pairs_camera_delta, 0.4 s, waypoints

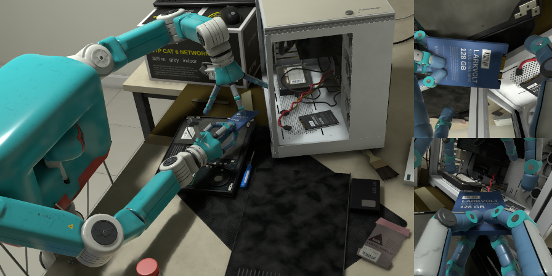R 67 -28 1432, 69 -55 48, 70 67 -24, 7, tips 0 -10 122, 10 0 122, 0 10 122, -10 0 122. L 91 -97 1444, 36 83 42, -7 -43 90, 113, tips 0 63 124, 96 0 108, 0 -63 124, -96 0 108. Camera 936, -14 -79 -59

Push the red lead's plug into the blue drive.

R: position x=+0 y=+0 z=+0 grip=-7 thumb thumb_x=+0 thumb_y=+18 thumb_z=-12 index index_x=-30 index_y=+1 index_z=-25 middle middle_x=+0 middle_y=-30 middle_z=-25 ring ring_x=+30 ring_y=+0 ring_z=-24 | L: position x=+19 y=-13 z=+14 rotation rx=-6.1 ry=-13.8 rz=-6.5 grip=-24 thumb thumb_x=+0 thumb_y=-10 thumb_z=+0 index index_x=+0 index_y=+0 index_z=+0 middle middle_x=+0 middle_y=+17 middle_z=+0 ring ring_x=+0 ring_y=+0 ring_z=+0
